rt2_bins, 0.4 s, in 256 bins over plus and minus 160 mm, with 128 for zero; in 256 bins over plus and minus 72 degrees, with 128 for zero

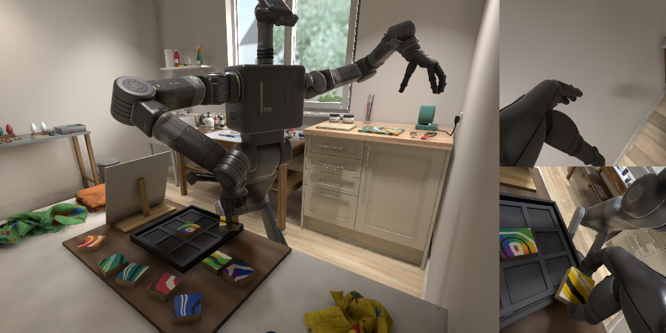R 266 -301 78, 0 0 -100, -90 43 0, 52, tips 15 13 124, 24 79 125, 7 80 125, -10 43 56, -22 42 51. L 362 397 431, 1 0 -100, -100 0 -1, 96, tips 15 12 123, 21 -106 124, 4 -106 125, -13 -107 122, -28 -104 102. Base. Camera 898 -575 470, -83 46 -31, 49 87 -2

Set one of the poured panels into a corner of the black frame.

0 100 120 122 128 129 79 158 128 130 128 128 128 128 128 128 128 128 128 128 128 128 128 127 128 128 128 128 128 0 128 128 128 128 128 128 128 128 128 128 128 128 128 128 128 128 128 128
